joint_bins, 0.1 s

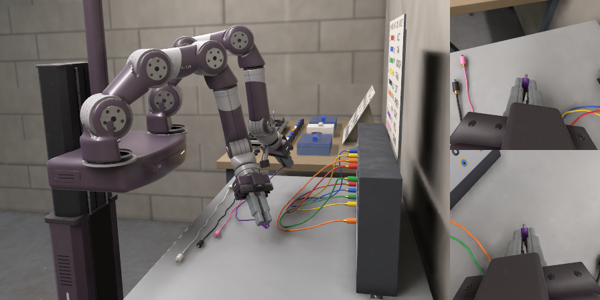R joints -46 47 24 96 112 -49 -23, 412 -51 65, 41 -58 -71, -77 -63 7, 12. L joints 16 27 40 107 55 -42 -11, 410 417 100, 29 65 -71, 89 -45 -5, 12. Torso joints 780. Base. Camera 641 -1209 510, -26 94 -21, 96 26 -3

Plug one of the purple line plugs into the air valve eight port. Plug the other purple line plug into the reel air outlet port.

134 125 130 131 112 131 127 0 120 123 127 132 125 130 124 0 128 128 128 128
